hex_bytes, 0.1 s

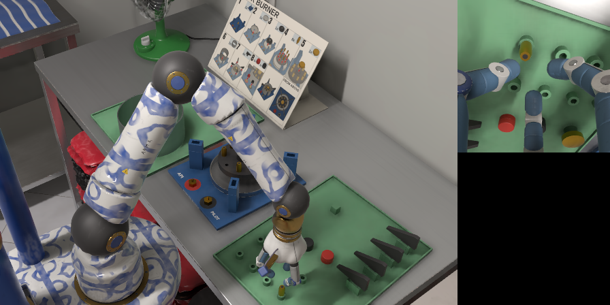R 124 1092 759, 0 100 1, -45 -1 89, 30, tips 0 -23 146, 20 11 147, -20 11 147. Base. Camera 1175, 0 69 73, 100 0 0

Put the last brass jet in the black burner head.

8097D680B8088017FBC9E800800800800800800800800800800800800
